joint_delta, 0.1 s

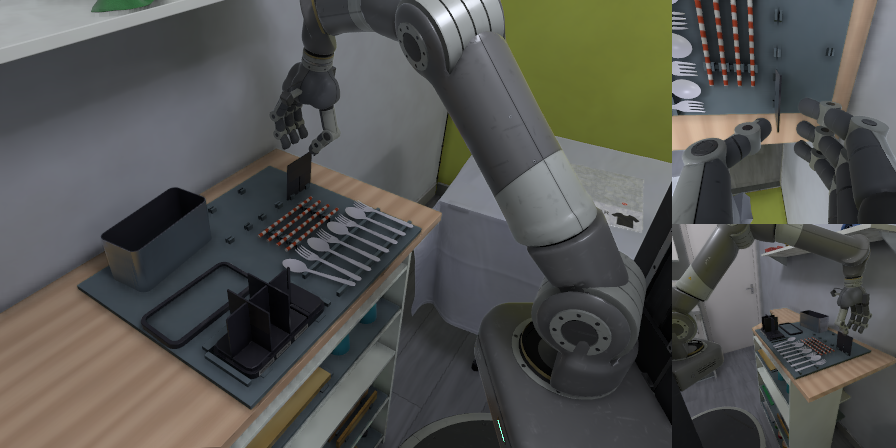R joints 31 35 -37 80 7 75 -58, 443 -537 139, 15 -10 -98, 80 -57 18, 30, tips 0 -28 175, 30 26 178, 0 26 178, -30 25 178. Torso joints 566. Base. Camera 404 475 681, -3 -80 -60, -100 2 2

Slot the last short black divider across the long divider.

R499501500502501497500499t500502500i500498500m500497499r500498500
